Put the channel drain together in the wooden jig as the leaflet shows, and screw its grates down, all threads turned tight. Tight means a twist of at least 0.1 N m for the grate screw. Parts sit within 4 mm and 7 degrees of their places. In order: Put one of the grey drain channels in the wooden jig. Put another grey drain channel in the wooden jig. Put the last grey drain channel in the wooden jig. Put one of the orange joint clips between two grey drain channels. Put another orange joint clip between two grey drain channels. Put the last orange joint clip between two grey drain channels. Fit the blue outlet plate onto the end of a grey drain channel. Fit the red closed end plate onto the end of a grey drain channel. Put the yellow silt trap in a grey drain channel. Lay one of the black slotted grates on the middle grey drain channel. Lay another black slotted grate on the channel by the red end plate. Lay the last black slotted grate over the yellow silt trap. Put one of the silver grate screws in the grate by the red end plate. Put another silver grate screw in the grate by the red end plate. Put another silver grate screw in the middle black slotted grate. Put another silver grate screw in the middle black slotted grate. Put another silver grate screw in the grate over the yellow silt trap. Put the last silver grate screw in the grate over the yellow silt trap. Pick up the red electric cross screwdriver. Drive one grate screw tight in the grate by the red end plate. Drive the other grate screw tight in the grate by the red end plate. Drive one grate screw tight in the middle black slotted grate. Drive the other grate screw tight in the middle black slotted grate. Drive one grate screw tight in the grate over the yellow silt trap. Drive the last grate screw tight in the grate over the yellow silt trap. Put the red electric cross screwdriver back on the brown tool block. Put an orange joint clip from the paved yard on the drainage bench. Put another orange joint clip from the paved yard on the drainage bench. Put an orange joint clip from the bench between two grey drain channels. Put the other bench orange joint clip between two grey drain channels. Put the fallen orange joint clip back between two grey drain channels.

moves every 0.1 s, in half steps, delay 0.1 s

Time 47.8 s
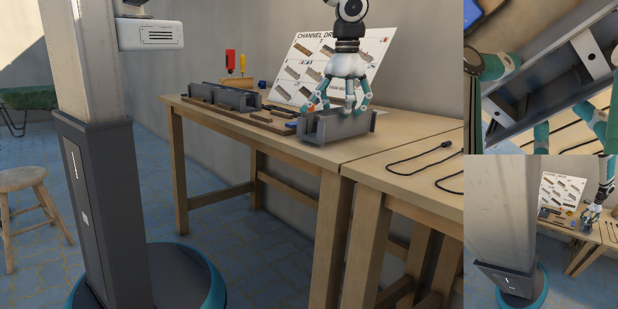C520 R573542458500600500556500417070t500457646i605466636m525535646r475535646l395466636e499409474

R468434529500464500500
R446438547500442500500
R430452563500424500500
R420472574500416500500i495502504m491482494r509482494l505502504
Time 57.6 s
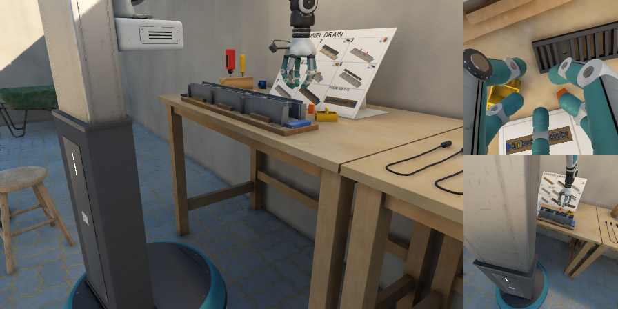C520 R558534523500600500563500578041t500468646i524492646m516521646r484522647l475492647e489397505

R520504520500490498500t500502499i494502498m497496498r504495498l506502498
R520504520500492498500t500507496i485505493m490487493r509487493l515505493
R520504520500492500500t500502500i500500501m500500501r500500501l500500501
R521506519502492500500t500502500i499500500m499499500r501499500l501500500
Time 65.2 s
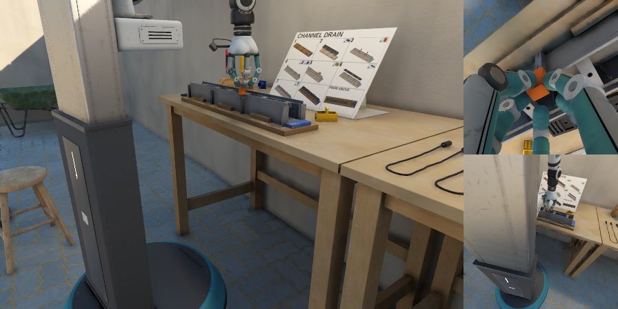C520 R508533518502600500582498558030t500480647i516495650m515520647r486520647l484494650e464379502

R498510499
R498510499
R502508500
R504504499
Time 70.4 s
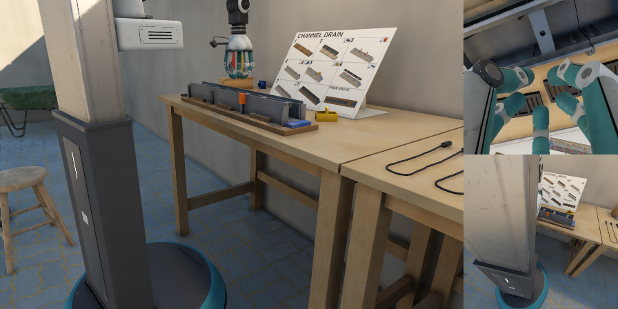C520 R504530568500600499561501580033t500476647i523492647m515520647r486520647l477492647e462386527

R489512610502480500500
R489510612502480501500
R489508612502480501500
R489510610502480500500
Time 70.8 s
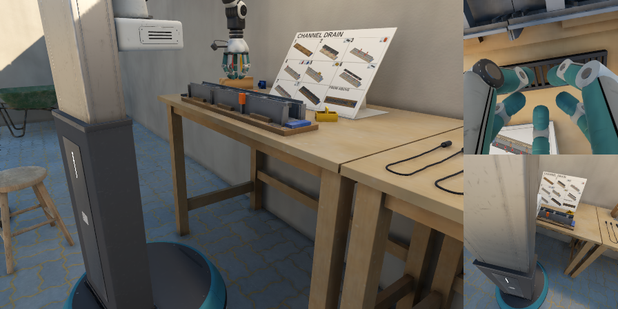C520 R502532590500600499549501587033t500476647i523492647m515520647r486520647l477492647e463393537

R489510610502480500500
R491510610502480500500
R491510610502480500500
R489510612502480500500
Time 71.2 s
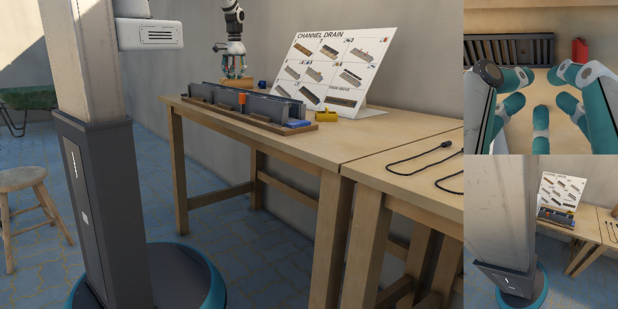C520 R500535619500600499533501594033t500476647i523492647m515520647r486520647l477492647e462408553

R489510610502482500500
R491508601502482500500
R492506589502484501500
R495504567502488501500
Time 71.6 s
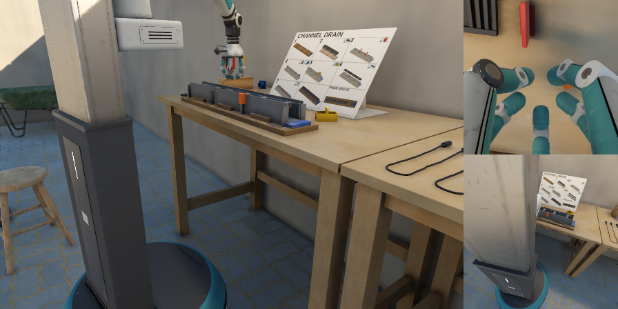C520 R498538640500600499521501598033t500476647i523492647m515520647r486520647l477492647e461421562

R496502542502492500500
R499500519
hold
R500496498502500500500
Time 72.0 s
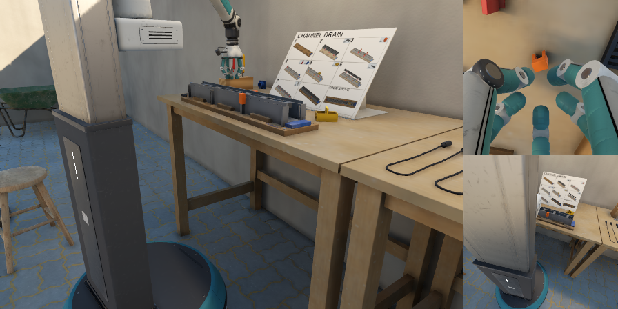C520 R497539651500600499515501599033t500476647i523492647m515520647r486520647l477492647e461432567

hold
hold
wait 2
R501496496
hold
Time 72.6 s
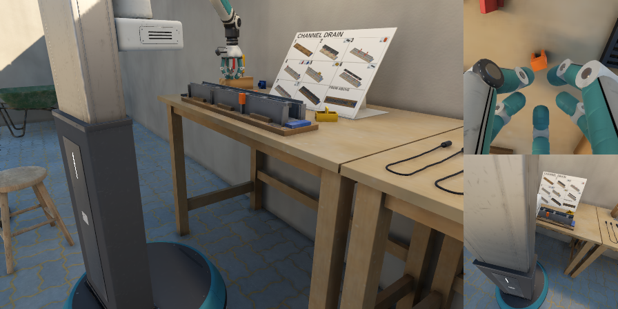C520 R497539651500600500515500599033t500476647i523492647m515520647r486520647l477492647e461432567

hold
hold
R499506494500484500500
R498516490500468500500
R497526486500458500500
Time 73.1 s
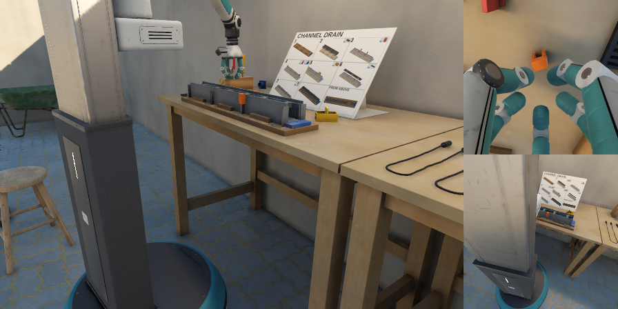C520 R497540651500600500506500600033t500476647i523492647m515520647r486520647l477492647e461432567

R497532486500456500500
R498540490500470500500
R499542494
R499538496500498500500
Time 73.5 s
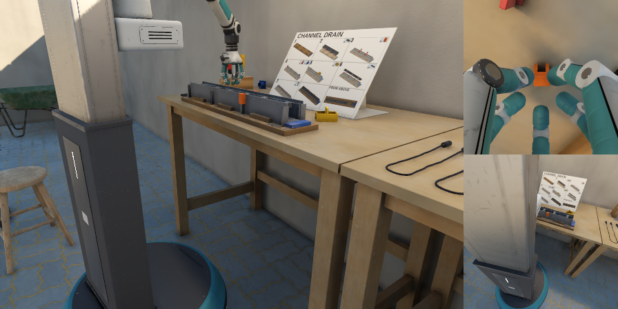C520 R497547649500600500482500598033t500476647i523492647m515520647r486520647l477492647e461434567

R500528498
R499514496
hold
hold
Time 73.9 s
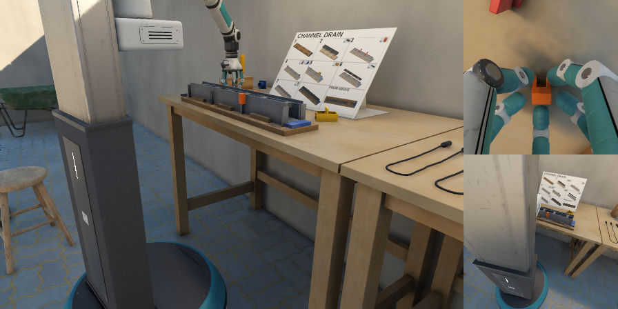C520 R496554649500600500481500598033t500476647i523492647m515520647r486520647l477492647e461439568

hold
Rm496496500r502496500l505502500
hold
Rm497495500r502497500l505502500
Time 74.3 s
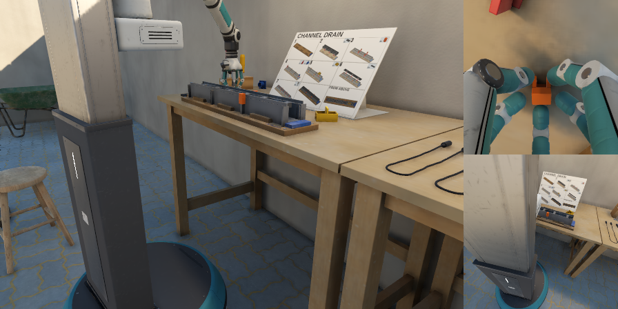C520 R496554649500600500481500598029t500476647i523492647m512517647r487518647l480493647e461439568

Rm497495500l505502500
Rm497495500l505502500
Rm497495500l505502500
Rm496496500l505502500
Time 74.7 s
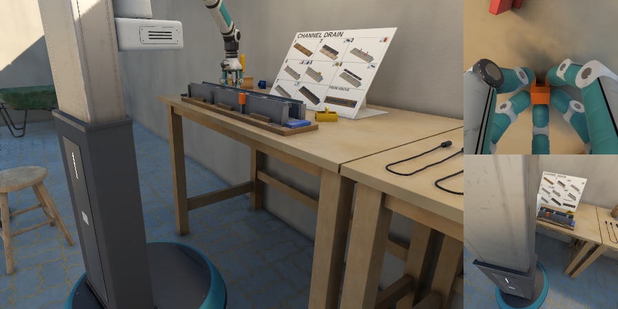C520 R496554649500600500481500598025t500476647i523492647m510513648r488516647l483495648e461438568

Rl505502500
Rm494496499l505502500
Rm493495498l506502499
Rl508503498
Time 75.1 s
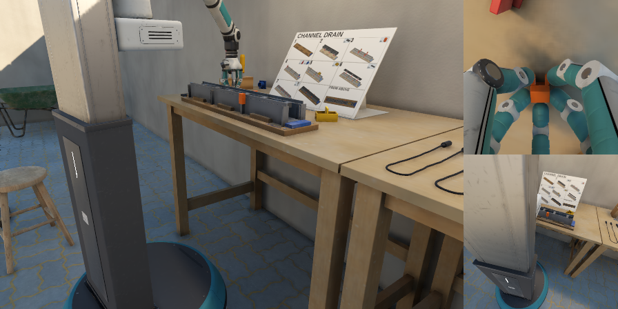C520 R496553649500600500481500598024t500476647i523492647m510512650r488516647l484494650e461438568

Rm495496498l508505497
hold
R500498498
R500496498
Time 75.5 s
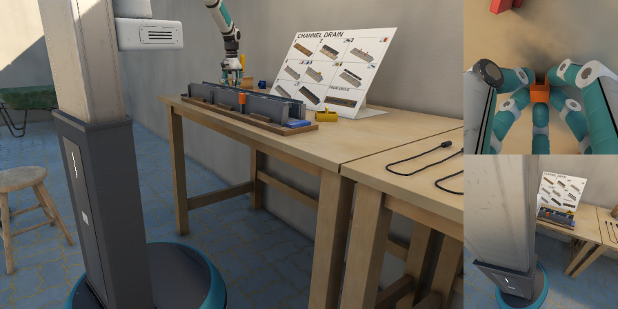C520 R497553649500600500481500598024t500476647i523492647m509512650r488516647l484494651e461438568

R499490496
R501482496
R501466496
R499450488
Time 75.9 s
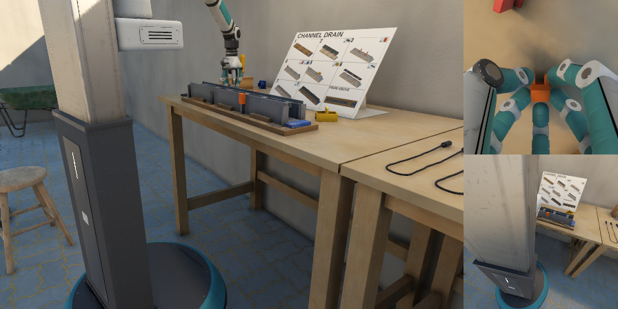C520 R497550649500600500481500598024t500476647i523492647m510513651r488516647l484494651e461435568

R500432467500504500500
R502420442500508500500
R501420421500512502500
R499428407500516502500
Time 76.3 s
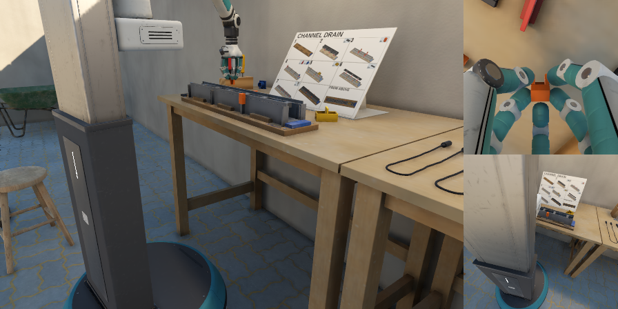C520 R496534638500600500486500599024t500476647i523492647m510513651r488516647l484494651e460416559

R499436399500520500500
R498442395498522500500
R496450394498522500500
R497458391498524500500
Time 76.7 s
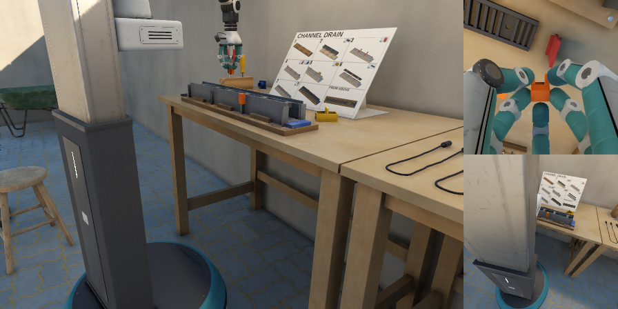C520 R496521616500600501502499600024t500476647i523492647m510513651r488516647l484494651e457396544

R497466385498526500500
R497474383498528500500
R495492386498528500500
R496512389498528500500
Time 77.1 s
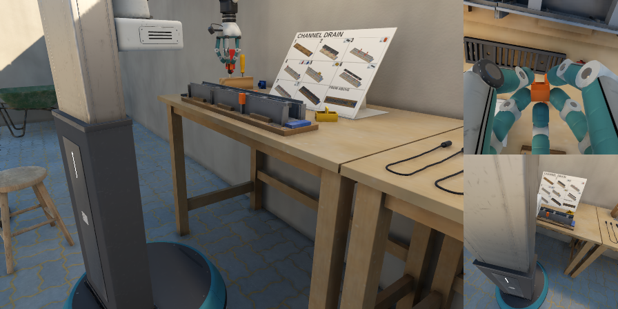C520 R495516590500600501523499597024t500476647i523492647m510513651r488516647l484494651e454383529

R499536405498522500500
R498554428500516500500
R499554457
R499540482
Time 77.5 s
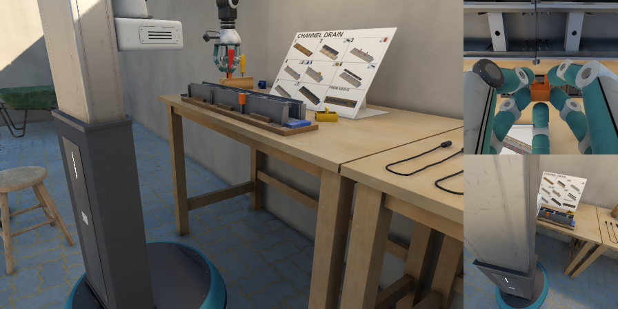C520 R494527575500600501535499594024t500476647i523492647m510513651r488516647l484494651e456383526

R499520494
R500506498500502500500
hold
hold
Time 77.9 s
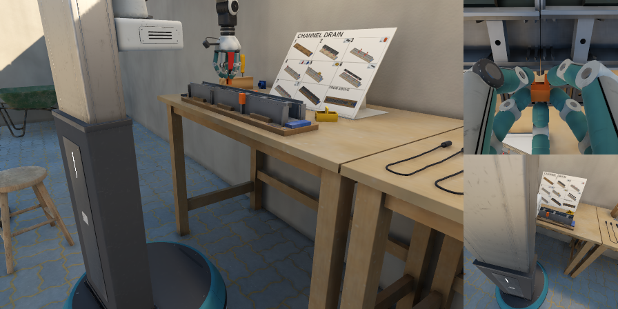C520 R494530575500600500536500593024t500476647i523492647m510513651r488516647l484494651e457384527

R504508501499502502500
R507518504498504507500
R507518502
R502512500
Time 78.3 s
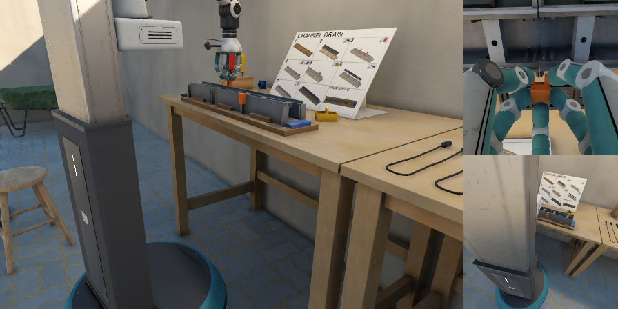C520 R495533575497600499538502593024t500476647i523492647m510513651r488516647l484494651e460387530

R499508496
R499508496
R499506496
R497504497
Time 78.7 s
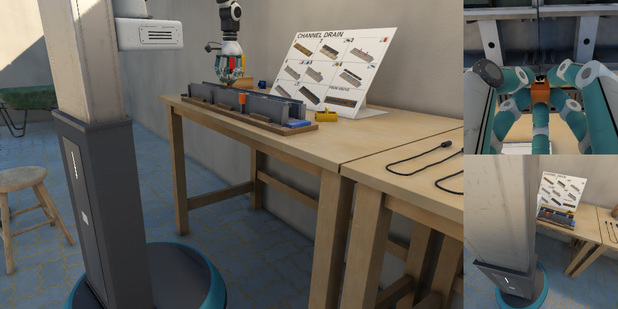C520 R495535575497600499538502593024t500476647i523492647m510513651r488516647l484494651e461388531

R497506495
R497508495
R499510496
R500510498
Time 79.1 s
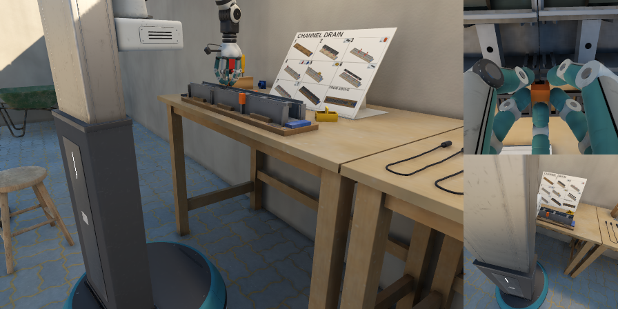C520 R494537575497600499538502593024t500476647i523492647m510513651r488516647l484494651e462389532

R500510498
R500508498
R501504498
R501502498
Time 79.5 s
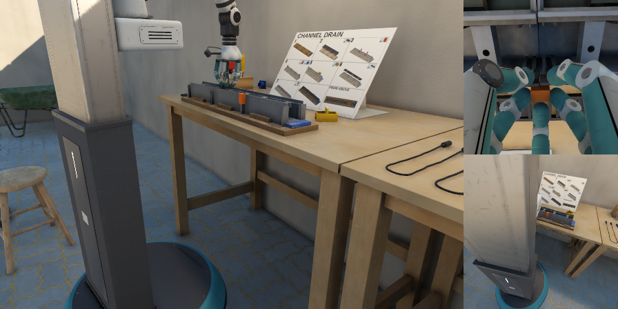C520 R494539575497600499538502593024t500476647i523492647m510513651r488516647l484494651e462390533

hold
hold
R499498496
hold
hold
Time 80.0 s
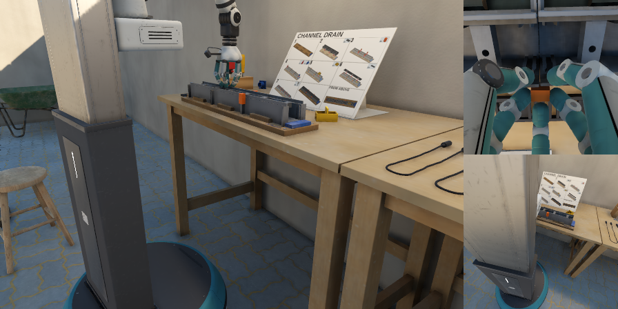C520 R494539575497600499538502593024t500476647i523492647m510513651r488516647l484494651e463390533

hold
Rm503505500r503497500l495498500
hold
Rm503505500l494499500
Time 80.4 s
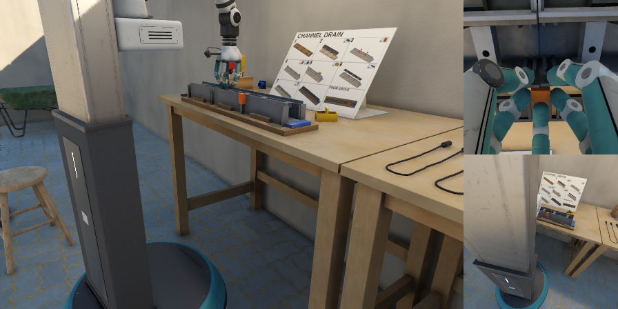C520 R494539575497600499538502593025t500476647i523492647m511515650r490515647l482493650e463390533

Rm503505500l494499500
Rm503505500l495499500
Rm503505500l495499500
Rm503503499l497499499
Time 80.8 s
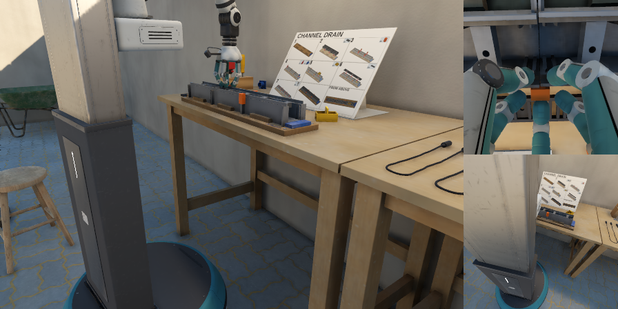C520 R494539575497600499538502593028t500476647i523492647m515521650r491514647l476492650e463390533

hold
Rm500500499l500500499
Rm499499498l501500498
Rm499498498
Rm499498498l502500498
hold
R502494500
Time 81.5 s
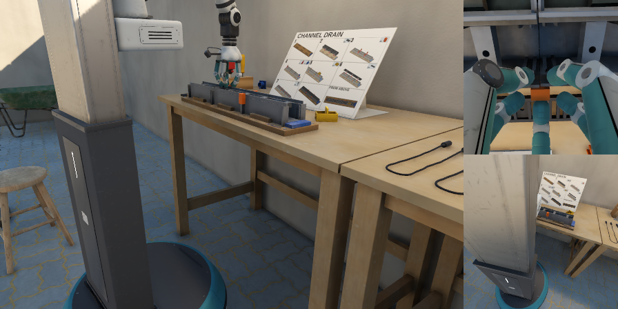C520 R494539575497600499538502593027t500476647i523492647m515520647r491514647l476492647e463390533

R502490500
R501482498
R501474496
R500464498
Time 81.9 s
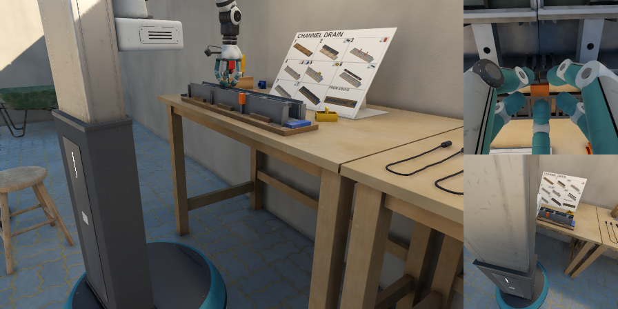C520 R495537575497600499538502593027t500476647i523492647m514519647r491514647l477492647e462389532

R500458498501500498500
R499454496501500496500
R499454496501500496500
R500468498
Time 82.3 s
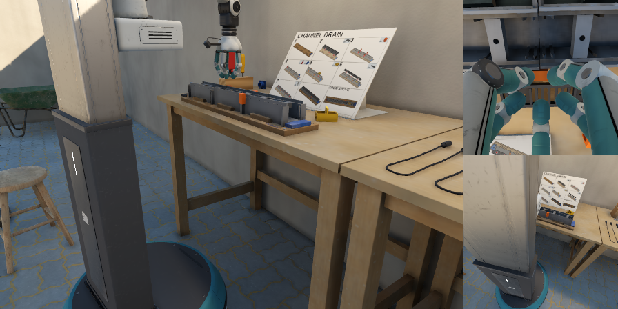C520 R495528575499600500538500593027t500476647i523492647m514519647r491514647l477492647e456383526

R500484498
R501494498
R501496498
hold
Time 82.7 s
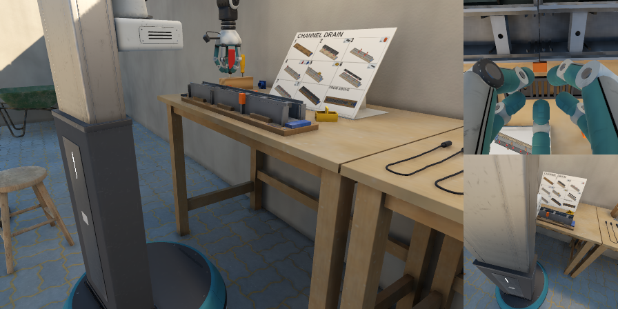C520 R495524575500600500538500593027t500476647i523492647m514519647r491514647l477492647e455382525

hold
R509504512500508500500r495506500
R520508530500518500500
R531512550500526500500
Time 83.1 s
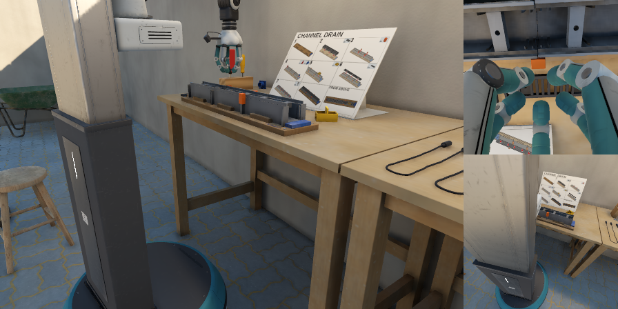C520 R497525579500600500544500590030t500476647i523492647m514519647r488517647l477492647e457384527

R540516566500534500500
R547520579502542500500
R550522584501544498500
R553522586500546498500
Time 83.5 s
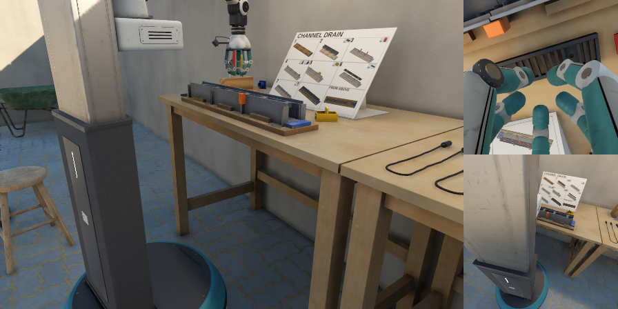C520 R507530596500600500568500573032t500476647i523492647m514519647r486519647l477492647e464395538

R553524588502546500500
R553524588502546500500
R553522586502546500500
R547518577502542500500
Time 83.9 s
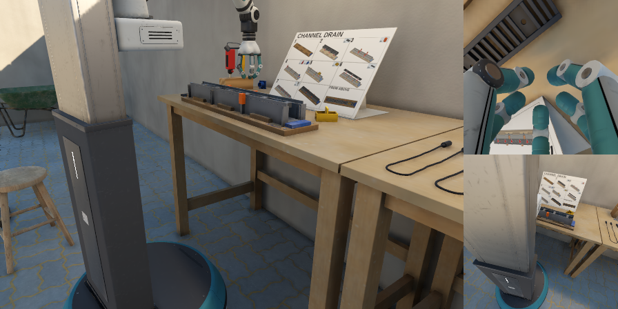C520 R519536616500600499590501544032t500476647i523492647m514519647r486519647l477492647e471411550

R540516566502534500500
R529510548501524498500
R520506528501516498500
R509500512502508500500
